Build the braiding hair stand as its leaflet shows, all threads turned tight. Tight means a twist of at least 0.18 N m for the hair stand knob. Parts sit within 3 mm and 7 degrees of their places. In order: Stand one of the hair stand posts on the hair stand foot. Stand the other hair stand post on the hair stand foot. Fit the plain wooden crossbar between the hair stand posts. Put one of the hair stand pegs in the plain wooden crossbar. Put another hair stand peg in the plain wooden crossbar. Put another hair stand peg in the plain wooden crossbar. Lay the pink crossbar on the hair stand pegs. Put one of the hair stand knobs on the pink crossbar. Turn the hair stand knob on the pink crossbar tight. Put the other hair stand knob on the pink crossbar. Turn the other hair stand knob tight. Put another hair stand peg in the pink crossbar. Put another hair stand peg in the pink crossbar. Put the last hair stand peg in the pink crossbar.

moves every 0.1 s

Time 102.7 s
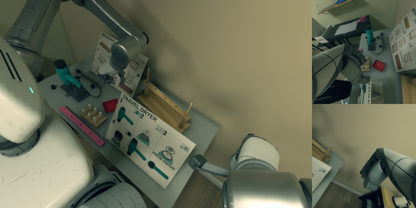C551 R562593285522597511562477575000t523548587i519551634m506547580r490543571e555582183 L468631385520596518597483484047t513481634i526418635m507418635r489456571e421547414

L478506494496481498500
L479507494496481498500e480505506
L480508494496481497500e479509507
L480509494496482497500e477513509
L480511495496482497500
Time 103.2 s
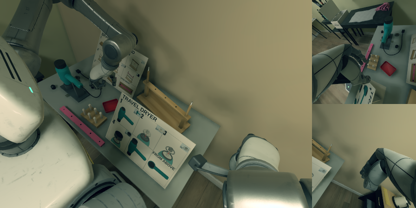C551 R562593285522597511562477575000t523548587i519551634m506547580r490543571e555582183 L458635382519596518596478519047t513481634i526418635m507418635r489456571e410551418

L480512495496482498500
L481513494496481498500
L482514494496481499500
L483515495496481499500
L484516496496482499500
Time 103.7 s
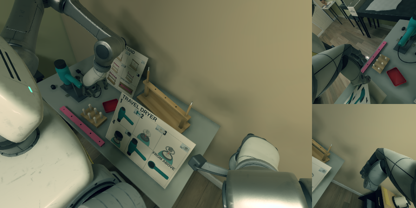C551 R562593285522597511562477575000t523548587i519551634m506547580r490543571e555582183 L449642379516597518583477551047t513481634i526418635m507418635r489456571e398558420

L485517496495482500500
L486519496495482500500
L487520496495481500500
L488520497495481501500
L489521497495482501500e484511500
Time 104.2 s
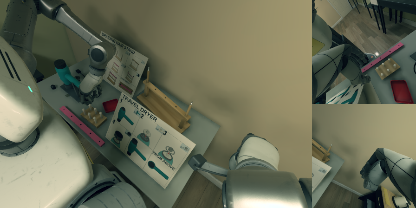C551 R562593285522597511562477575000t523548587i519551634m506547580r490543571e555582183 L442652377510598514561483577047t513481634i526418635m507418635r489456571e387565421

L490522498495482501500e484512500
L491523498495482501500
L492524498494482501500
L493526498495482502500
L493527499495482502500
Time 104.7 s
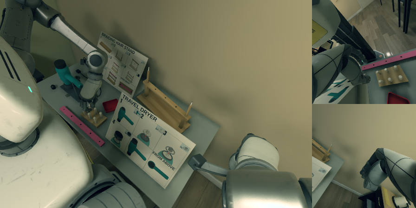C551 R562593285522597511562477575000t523548587i519551634m506547580r490543571e555582183 L438665375503600507533492594047t513481634i526418635m507418635r489456571e380573422

L494528498495482501500
L495530498496481500500
L496532499497481501500
L497531500498484500500
L498525500499487499500
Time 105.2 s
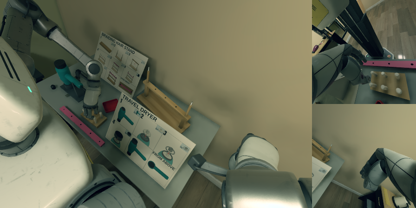C551 R562593286522597511562477575000t523548587i519551634m506547580r490543571e555582183 L436682375499600500499500600047t513481634i526418635m507418635r489456571e374584422

L498516499499491499500e496506500
L499507499e500503500
L500502499e501500501
Le502502500
hold
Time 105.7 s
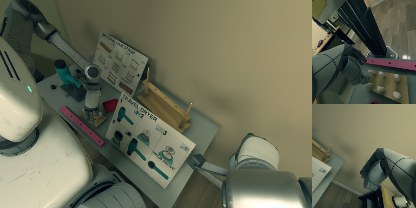C551 R562593285522597511562477575000t523548587i519551634m506547580r490543571e555582183 L436686375500600500493500600047t513481634i526418635m507418635r489456571e374585422

hold
hold
L499509499t500497500i500503500m499503500
L499518498501499499500t501495500i500505500m499505500
L500521498
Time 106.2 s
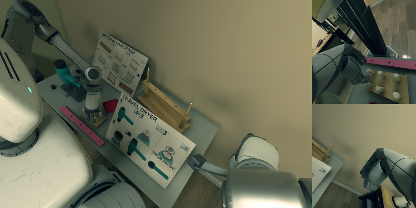C551 R562593285522597511562477575000t523548587i519551634m506547580r490543571e555582183 L436689374500600500493500600042t514479634i526420635m507421635r489456571e375587422

L499518499t501496500i500505500m500505500
L499515500t501497500i500505500m500504500
L499513499t500497500m500504500
L499508499t501497500
Lt500498500
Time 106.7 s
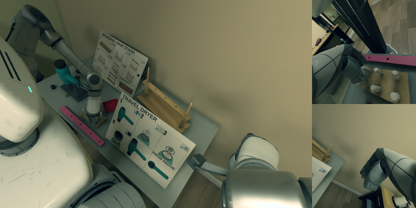C551 R562593286522597511562477575000t523548587i519551634m506547580r490543571e555582183 L436697374500600500493500600030t515473634i526427635m506427635r489456571e377592423

Lt500493499i499504499m500503499r500500498
Lt500499500i500501500m501500500r500501500
Lt500497500i500502500m500502500
Lt500502501i500498501m500499501r500500501
L500500500i500499500
L501500500
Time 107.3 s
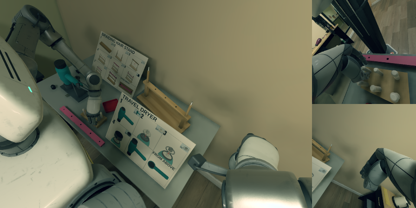C551 R562593286522597511562477575000t523548587i519551634m506547580r490543571e555582183 L436697374501600501493499600027t515471634i526428636m507428635r489457571e377592423

Lm500499500
hold
hold
Lt501496500i500503500m500504500
Lt501494500i500504500m500505500
Li500504500m500505500
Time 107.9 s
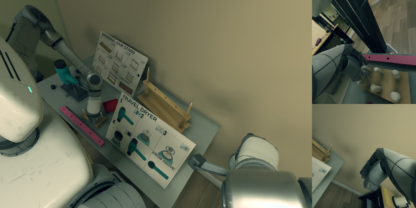C551 R562593285522597511562477575000t523548587i519551634m506547580r490543571e555582183 L436697374501600501493499600020t516467634i526431635m507431635r489457571e378593423

Lt501495500i500504500m500505500
Lt501495500i500504500m500505500
Lt501495500i500504500m500505500
Lt501495500i500505500m500505500
Lt501495500i500505500m500505500
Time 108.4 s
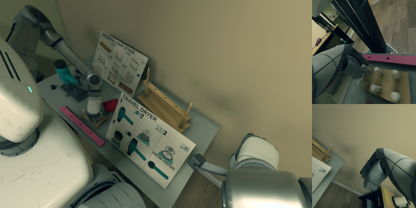C551 R562593286522597511562477575000t523548587i519551634m506547580r490543571e555582183 L436697374501600501493499600007t517461635i526436636m507439636r489457571e378593423

Lt500497500i500505500m500505500
Lt500500499i500499500m500506500
Lt501494498i499502499m500501499
Lt501489497i499504499m500502498r500500498
Lt501490497i499506498m500500498r500500497
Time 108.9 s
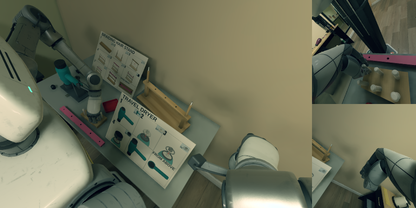C551 R562593286522597511562477575000t523548587i519551634m506547580r490543571e555582183 L436697374501600501493499600003t517458634i526436636m507442635r489456570e378593423

Lt501492498i499507498m500502499r500500497
L499495499t500493498i498508497r500500497
L499486499t500492498r500500497
L499477499t501492497r500500497
L500471500500498500500t501491497r500499497
